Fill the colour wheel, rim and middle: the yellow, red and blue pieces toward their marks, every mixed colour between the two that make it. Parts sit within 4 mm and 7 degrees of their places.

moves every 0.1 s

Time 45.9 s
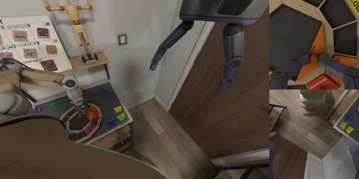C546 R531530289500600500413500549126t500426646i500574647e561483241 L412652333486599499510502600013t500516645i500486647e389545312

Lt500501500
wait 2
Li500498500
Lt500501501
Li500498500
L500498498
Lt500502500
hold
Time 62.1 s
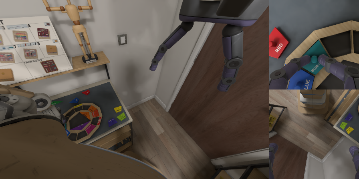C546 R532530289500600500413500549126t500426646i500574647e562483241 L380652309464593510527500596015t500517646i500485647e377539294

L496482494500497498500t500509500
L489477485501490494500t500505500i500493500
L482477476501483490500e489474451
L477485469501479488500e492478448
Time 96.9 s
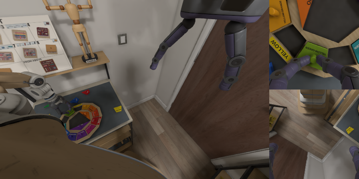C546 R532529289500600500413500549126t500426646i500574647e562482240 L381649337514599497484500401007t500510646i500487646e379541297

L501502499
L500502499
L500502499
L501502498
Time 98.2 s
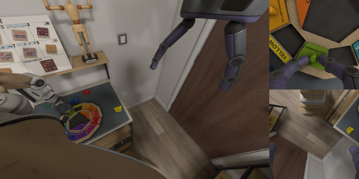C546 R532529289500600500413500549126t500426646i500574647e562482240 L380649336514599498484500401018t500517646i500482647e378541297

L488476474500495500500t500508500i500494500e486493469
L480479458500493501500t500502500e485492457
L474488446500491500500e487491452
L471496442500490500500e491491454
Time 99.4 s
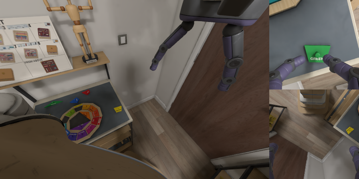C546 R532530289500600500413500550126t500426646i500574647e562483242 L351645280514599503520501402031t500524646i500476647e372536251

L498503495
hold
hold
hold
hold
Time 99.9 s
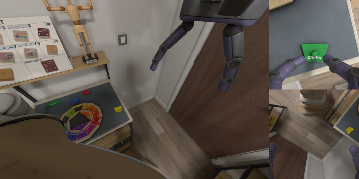C546 R532530289500600500413500549126t500426646i500574647e562483241 L350646279513599503521500402031t500524646i500476647e372536251

hold
L500498500
hold
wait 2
L501508498501500500500t500495500i500505500
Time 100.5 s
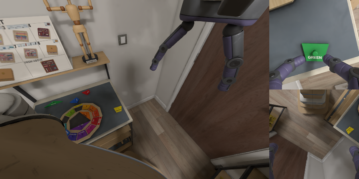C546 R532530289500600500413500549126t500426646i500574647e562483241 L350646279513599503521500402031t500524646i500476647e372536252

L501517498
L501517499t500495500i500505500
L501512499500499500500t500495500i500505500
L501507499t500495500i500505500
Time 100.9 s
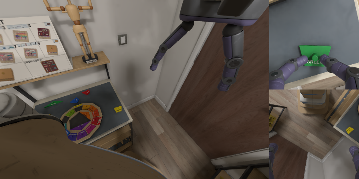C546 R532530289500600500413500549126t500426646i500574647e562483241 L350653279514599504521501402019t500517646i500482647e372542253

L501503498500500500500t500495500i500505500
Lt500495500i500505500
L501499499t500495500i500505500
Lt500499500i500501500
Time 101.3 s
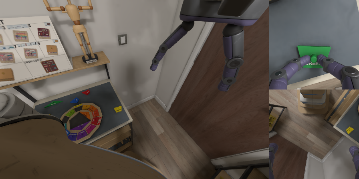C546 R532530289500600500413500550126t500426646i500574647e562483241 L350654279514599504521501402009t500512647i500486647e372543253

L501497499t500496498i500507497
L501488501500503500500t500492496i500513494
L503478503500508500500t500489494i500517492
L507471508500519500500t500489495i500516493
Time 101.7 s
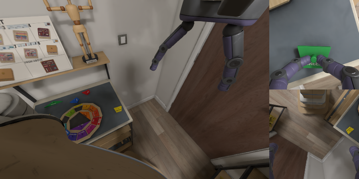C546 R532530289500600500413500549126t500426646i500574647e562483241 L351648280514599502512500401007t500511645i500488646e372539253

L509471514500530500500
L511478518500538500500
L512487519500540499500
L513494520500541499500
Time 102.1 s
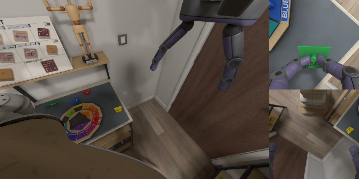C546 R532530289500600500413500549126t500426646i500574647e562483241 L355640288513599494457500410007t500511645i500488646e371529262

L513498519500541500500
L513498519500541500500
L513498519500542500500
L513498518500541500500e503499522
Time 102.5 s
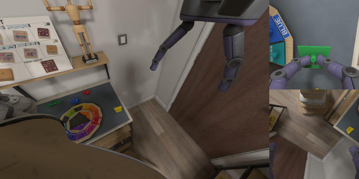C546 R532530289500600500413500549126t500426646i500574647e562483241 L360640296507599487412500452007t500511645i500488646e373526274

L513499518500540500500
L512499518501540500500
L512499518500541500500
L513498518500541500500
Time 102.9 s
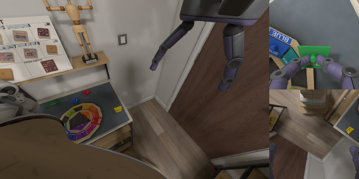C546 R532530289500600500413500549126t500426646i500574647e562483241 L365640305499599485401501511007t500511645i500488646e374525282

L513498518500541500500
L513498517500541500500
L512499517501541500500e502504509
L512499518501541500500e502506509
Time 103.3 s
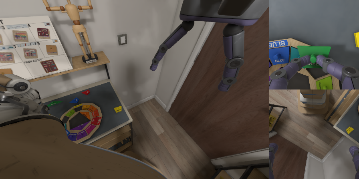C546 R532530289500600500413500549126t500426646i500574647e562483241 L371640313491599489426501567007t500511645i500488646e375526287

L512499517500540500500e502505509
L513502517500540500500
L512506517501540500500
L510510513500534500500
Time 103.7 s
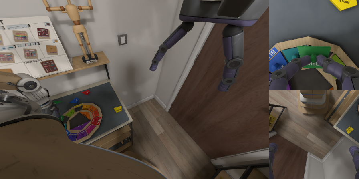C546 R532530289500600500413500549126t500426646i500574647e562483241 L375643321487599496476501597007t500511645i500488646e377528291

L508513510500526500500
L504512506501515500500
L502510502501508500500
L501505499
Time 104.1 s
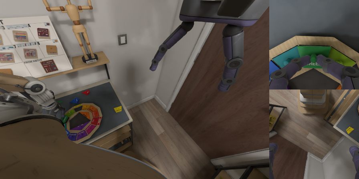C546 R532530289500600500413500549126t500426646i500574647e562483241 L377648323486599499496501600007t500511645i500488646e378532295

hold
hold
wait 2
L500501499500500499500
L500503500500501498500
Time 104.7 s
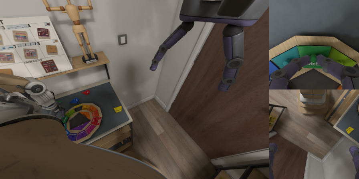C546 R532530289500600500413500549126t500426646i500574647e562483241 L377649323487599499496501600007t500511645i500488646e378533295

L500504499
L500504498
L501503498
L501502499
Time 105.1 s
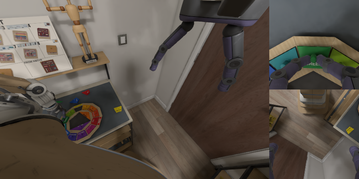C546 R532530289500600500413500549126t500426646i500574647e562483241 L377651323488599499497501600007t500511645i500488646e378534296

L501501499
hold
hold
hold
hold
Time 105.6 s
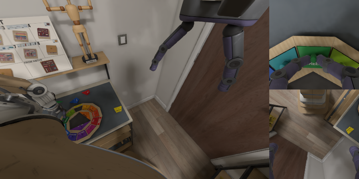C546 R532530289500600500413500549126t500426646i500574647e562483241 L377652323488599499497501600007t500511645i500488646e378535296

L500498498
hold
hold
hold
Lt500495498i500508497
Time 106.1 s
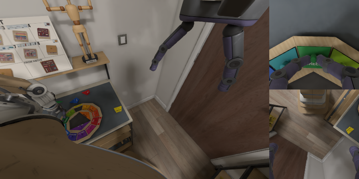C546 R532530289500600500413500549126t500426646i500574647e562483241 L377652323488599499497501600007t500511645i500488646e378534296

L501499498t500500501i500501500
Lt500502500i500498500
L500497499t500504500i500496500
L497488501501502500500t500511499i500489500
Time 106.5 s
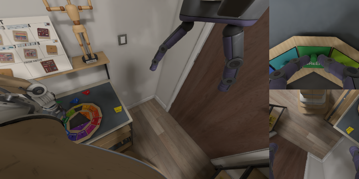C546 R532530289500600500413500549126t500426646i500574647e562483241 L377651323488599499497501600014t500515646i500484647e378534296

L493479505502505501500
L483476513505512503500t500507500i500494500
L472480522507520505500
L460487531509527508500
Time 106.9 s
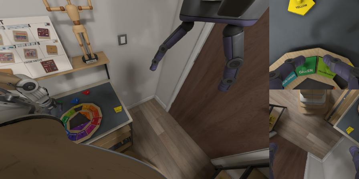C546 R532530289500600500413500550126t500426646i500574647e561483241 L367643332483598510520493598031t500524646i500477647e377528293

L454495536510531511500
L453499537510532513500
L453499537509531515500
L454499536509530517500
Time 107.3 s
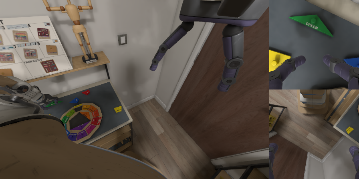C546 R532530289500600500413500549126t500426646i500574647e562483241 L347643349475591532563490577031t500524646i500477647e378531295

L457500533508527517500
L466502526507521515500
L476504518505515511500
L487505510503509507500
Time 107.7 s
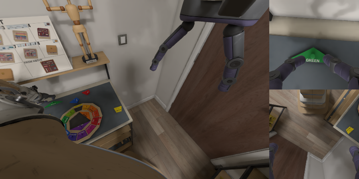C546 R532530289500600500413500549126t500426646i500574647e562483241 L334644360470583547583499555031t500524646i500477647e380541299

L494506505502505504500
hold
L500500499501500501500
hold
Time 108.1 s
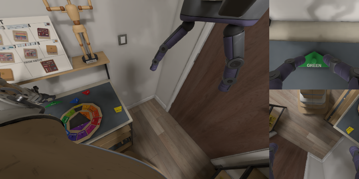C546 R532530289500600500413500549126t500426646i500574647e562483241 L332646361470582548585500553031t500524646i500477647e381545301

hold
L501508497t500495500i500505500
L500517497
L500517498t500495500i500505500
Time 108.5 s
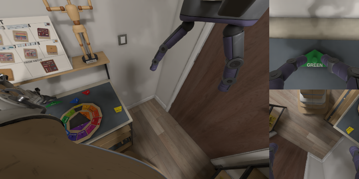C546 R532530289500600500413500549126t500426646i500574647e562483241 L332651361470582548585500553023t500520646i500481647e382550302

L501512498t500495500i500505500
L501507498t500495500i500505500
L501503498t500495500i500505500
Lt500495500i500505500
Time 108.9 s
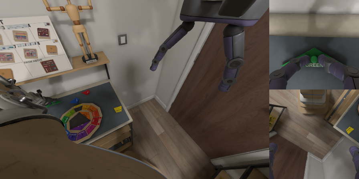C546 R532530289500600500413500549126t500426646i500574647e562483241 L332655361469582548585500553011t500514646i500486647e383555302

Lt500495500i500505500
Lt500499499i500502499
L501497498t500496498i500508497
L502488498500498500500t500492496i500514494
L505476496501495500500t500493497i500511495
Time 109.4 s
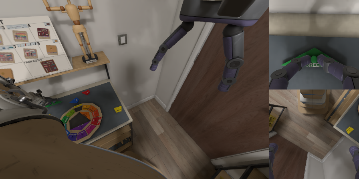C546 R532530289500600500413500549126t500426646i500574647e562483241 L332653360469582548584500554008t500513646i500488647e383552302

L515468490501488500500i500508496
L527467485500481500500t500495498i500506497
L539476479499474499500t500494498i500508497e493472487
L546489474499469499500i500511496e498493496
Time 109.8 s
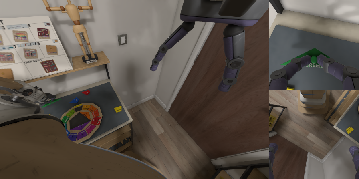C546 R532530289500600500413500550126t500426646i500574647e562483241 L342642354458582539567500574008t500512645i500488646e379536297

L549496472499468500500t500492497i500512495e502508505
L550498472499470500500t500491496i500514494
L548498473499474500500t500490496i500515494
L547498472499477501500
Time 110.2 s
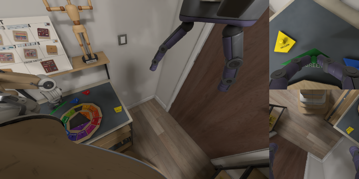C546 R532530289500600499413500549126t500426646i500574647e562483241 L363641342446582518531499595007t500512645i500488646e380540301

L541498475499481501500
L536499479499485501500i500515493
L525500484499490501500
L516500489499494500500
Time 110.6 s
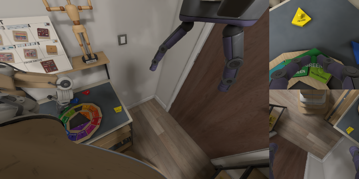C546 R532530289500600500413500549126t500426646i500574647e561483240 L377641333443582506510500599007t500512646i500488646e385547308

L513500491500496500500e508503511
L515500490500496500500t500494497i500510496e512496517
L522500487500495500500t500495498i500508497e520493524
L528501483499494501500t500496498i500507497e527496529
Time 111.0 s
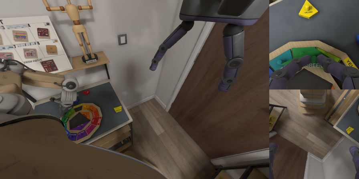C546 R532530289500600500413500549126t500426646i500574647e562483241 L384642329443582503504499600008t500512646i500488646e391546314

L527508482499494501500t500494498i500508497e529503527
L522515484t500493497i500510496e526511520
L513516489500498500500t500492497i500512495e519510513
L506512494t500491496i500513494e509507506
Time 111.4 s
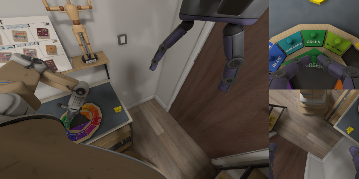C546 R531530289500600500413500550126t500426646i500574647e561482240 L392647323442581500499500600008t500512645i500488646e401549323

Lt500490496i500515494e503503502
L501500498t500492497i500513495
Lt500495498i500508497
Lt500497499i500506498
hold
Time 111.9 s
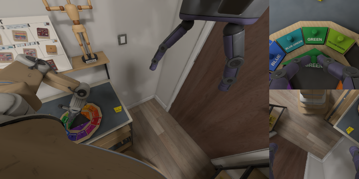C546 R531530289500600500413500550126t500426646i500574647e561482240 L393648322442582499498500600008t500512646i500488646e402549323

L500498500499498500500
L500499500499496500500t500496498
L500500500500496500500
L500501499500497500500
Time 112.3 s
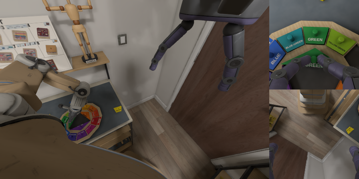C546 R531530289500600500413500550126t500426646i500574647e561482240 L393649323442582496494501600008t500513646i500488646e403549324

L500502499
L500503499
L500503498
L500503498
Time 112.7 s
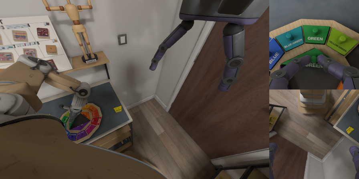C546 R531530289500600500413500549126t500426646i500574647e561482240 L393651323442582495493501600008t500513645i500488646e403550324

L499502499
L498501499
L499500498
hold
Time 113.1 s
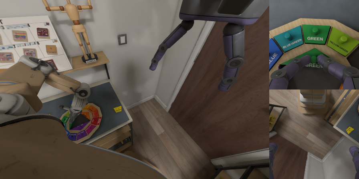C546 R531530289500600500413500549126t500426646i500574647e561482240 L392652323443582495493501600008t500513645i500488646e404551324

hold
L500499499t500497499i500505498
Lt500499500i500502500
Lt500501500i500499500
Lt500504500i500497500
Li500496500
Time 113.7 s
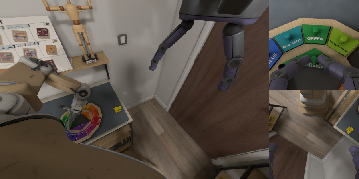C546 R531530289500600500413500550126t500426646i500574647e561483241 L392652323443582495493501600011t500514645i500486647e403551324

Li500497500
hold
Lt500502500i500498500
L500496499t500508500i500492500
L495488500t500511501i500490500
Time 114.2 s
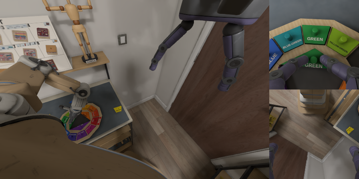C546 R531530289500600500413500549126t500426646i500574647e561482240 L392651323443582495493501600024t500521645i500480646e403551324

L487479503500499499500t500506501i500493500
L469476508501499497500i500498500
L450479512501499496500t500499500
L438486512501499495500
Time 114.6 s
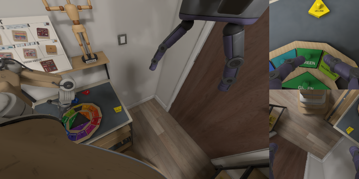C546 R531530289500600500413500549126t500426646i500574647e561482240 L376643327447585494491501600032t500524646i500476646e389545312

L434493511502499494500
L432496508502499493500e476495463
L435497503502499493500e486494475
L444499497502499493500
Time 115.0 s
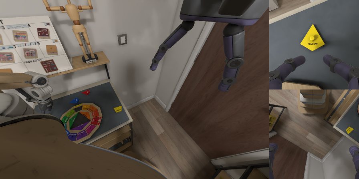C546 R532530289500600500413500549126t500426646i500574647e562483241 L348643330457590494488501599031t500524646i500476646e378542296

L459502492503499494500
L476504492502499496500
L489505495501500498500
L497503498
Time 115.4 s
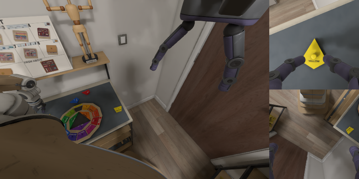C546 R532530289500600500413500549126t500426646i500574647e562483241 L339646328463593494487501599031t500524646i500476646e377542294

L500500498501500500500
hold
hold
L500507498t500495500i500504500
